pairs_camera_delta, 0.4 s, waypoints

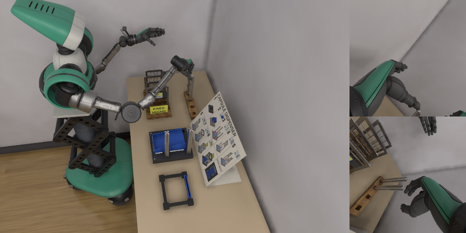R 85 -231 1426, 49 50 71, -17 -75 64, 30, tips 15 24 125, 24 69 125, 7 69 126, -10 40 66, -22 39 60. L -100 -482 1532, 90 38 -23, -44 82 -35, 96, tips 15 12 123, 21 -106 124, 4 -106 125, -13 -107 122, -28 -104 102. Base. Camera 1209, 3 -66 -75

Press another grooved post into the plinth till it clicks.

R: position x=+23 y=-44 z=+58 rotation rx=+0.4 ry=+0.0 rz=-0.3 grip=-1 thumb thumb_x=+0 thumb_y=+0 thumb_z=+0 index index_x=+0 index_y=-1 index_z=+0 middle middle_x=+0 middle_y=+0 middle_z=+0 ring ring_x=+0 ring_y=+0 ring_z=+0 little little_x=+0 little_y=+0 little_z=+0 | L: position x=+0 y=+0 z=+0 rotation rx=+0.0 ry=+0.1 rz=+0.0 | base forward=+0 left=+0 turn_left=+0.0
